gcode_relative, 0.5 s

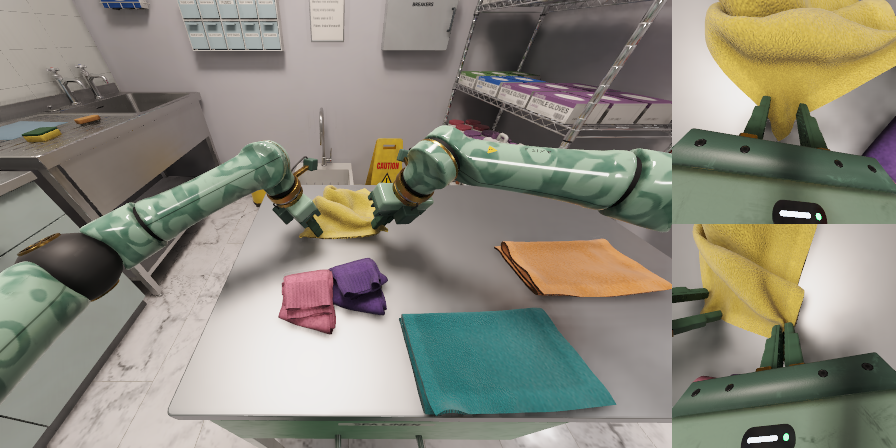R 622 -98 892, 34 29 -90, 29 -94 -19, 5. L 649 58 858, 25 -32 -91, -78 -62 0, 36. Base. Head 0 40. Camera 225 0 1221, 77 0 -64, 0 -100 0

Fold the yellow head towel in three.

T1 G91 G1 X0.0 Y0.0 Z0.0 A0.0 B0.0 C0.0 S3.3
T2 G91 G1 X-4.4 Y-3.2 Z-0.5 A-0.1 B0.0 C0.1 S25.2
